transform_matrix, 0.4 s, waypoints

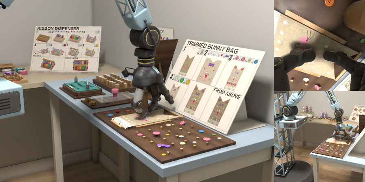R 647 -102 21, 7 1 -100, 97 23 7, 14, tips 0 -20 158, 30 122 160, 0 18 160, -30 120 161. Base. Camera -202 -1001 426, 64 72 -26, 75 -66 0
matrix: -0.230 0.971 0.068 0.647 0.973 0.229 0.011 -0.102 -0.005 0.069 -0.998 0.021; gripper: 0.014; thumb: 0.000 -0.020 0.158; index: 0.030 0.122 0.160; middle: 0.000 0.018 0.160; ring: -0.030 0.120 0.161
base: 0.000 0.000 0.000

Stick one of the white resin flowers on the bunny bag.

matrix: -0.230 0.971 0.071 0.649 0.973 0.229 0.013 -0.101 -0.004 0.072 -0.997 0.015; gripper: 0.015; index: 0.030 0.125 0.157; ring: -0.030 0.124 0.158
base: -0.001 0.000 0.000
